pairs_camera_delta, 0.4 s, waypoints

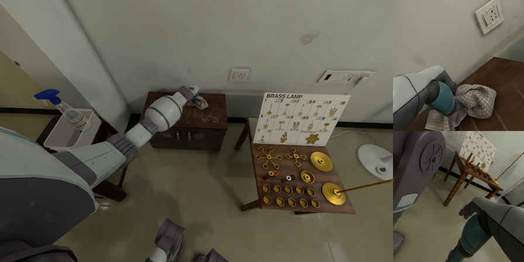R 227 700 592, 0 52 85, 50 -74 45, 119, tips 21 -14 152, 30 130 154, 6 130 155. L -12 -223 1065, 5 35 94, -20 92 -33, 0, tips 21 -47 154, 30 -64 155, 6 -61 152. Base. Head 30 58. Camera 1214, 0 -53 -85

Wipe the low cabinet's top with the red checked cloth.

R: position x=+0 y=-1 z=+0 rotation rx=-0.1 ry=+0.0 rz=+0.0 thumb thumb_x=+0 thumb_y=+0 thumb_z=+0 index index_x=+0 index_y=+0 index_z=+0 middle middle_x=+0 middle_y=+0 middle_z=+0 | L: position x=-113 y=+0 z=+8 rotation rx=-0.3 ry=-3.7 rz=-4.8 thumb thumb_x=+6 thumb_y=-38 thumb_z=-18 index index_x=-2 index_y=+27 index_z=-13 middle middle_x=+1 middle_y=+8 middle_z=-4 | base forward=+0 left=+0 turn_left=+0.0 | head pan=-0.1 tilt=+0.0
